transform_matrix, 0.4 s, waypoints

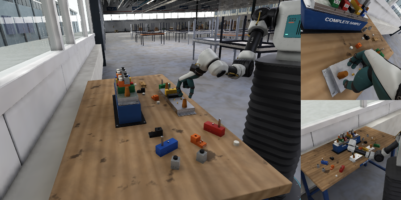R 545 -315 982, 0 0 -100, 9 -100 0, 40, tips 15 20 124, 24 74 126, 7 74 126, -10 40 66, -22 39 59. Base. Camera 1292 241 1327, -62 -69 -37, -73 68 -4
matrix: 0.996 0.088 -0.001 0.545 0.088 -0.996 -0.002 -0.315 -0.001 0.002 -1.000 0.982; gripper: 0.040; thumb: 0.015 0.020 0.124; index: 0.024 0.074 0.126; middle: 0.007 0.074 0.126; ring: -0.010 0.040 0.066; little: -0.022 0.039 0.059
base: 0.000 0.000 0.000

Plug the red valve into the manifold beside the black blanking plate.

matrix: 0.860 0.510 -0.031 0.556 0.510 -0.860 -0.019 -0.283 -0.037 0.000 -0.999 0.992; gripper: 0.096; thumb: 0.015 -0.011 0.123; index: 0.024 0.105 0.125; middle: 0.007 0.105 0.126; little: -0.021 0.039 0.059
